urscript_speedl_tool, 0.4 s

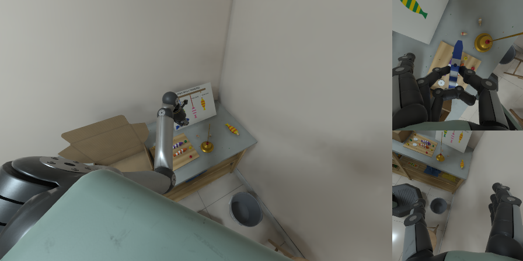R 568 340 76, -34 65 68, 66 -35 66, 126, tips 0 -75 145, 23 74 147, 0 74 147, -23 74 147. L -85 619 550, 16 96 23, 80 1 -60, 12, tips 0 10 145, 23 -85 142, 0 -19 144, -23 22 97. Base. Head 23 52. Camera 888, 0 78 62, 100 0 0

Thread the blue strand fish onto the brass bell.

speedl(in_tool([0.001, 0.000, 0.000, 0.00, 0.00, 0.00]), a=5) # right
rq_move(0) # right
set_thumb([0.000, 0.000, 0.000]) # right
set_index([0.000, 0.000, 0.000]) # right
set_middle([0.000, 0.000, 0.000]) # right
set_ring([0.000, 0.000, 0.000]) # right
speedl(in_tool([0.092, 0.204, -0.073, 0.21, 0.04, -0.68]), a=5) # left
rq_move(255) # left
set_thumb([0.000, 0.000, 0.000]) # left
set_index([0.000, 0.000, 0.000]) # left
set_middle([0.000, 0.000, 0.000]) # left
set_ring([0.000, 0.000, 0.000]) # left
set_base([0.000, 0.000, 0.000])
set_head([0.00, 0.00])
